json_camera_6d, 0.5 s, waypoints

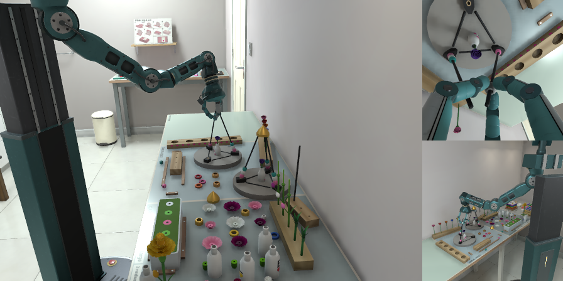R 11 -110 1423, 1 78 63, -43 -56 71, 11, tips 0 -14 152, 8 5 153, -15 9 153. Base. Camera 620, -3 -93 -36
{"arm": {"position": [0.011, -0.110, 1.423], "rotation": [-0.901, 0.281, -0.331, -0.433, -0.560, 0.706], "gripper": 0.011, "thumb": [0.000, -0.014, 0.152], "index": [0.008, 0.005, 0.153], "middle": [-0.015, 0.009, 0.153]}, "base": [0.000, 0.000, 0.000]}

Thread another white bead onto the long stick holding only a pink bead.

{"arm": {"position": [0.004, -0.076, 1.451], "rotation": [-0.858, 0.484, -0.173, -0.412, -0.447, 0.794], "gripper": 0.000, "thumb": [0.000, -0.009, 0.150], "index": [0.002, 0.001, 0.150], "middle": [-0.007, 0.004, 0.150]}, "base": [0.000, 0.000, 0.000]}
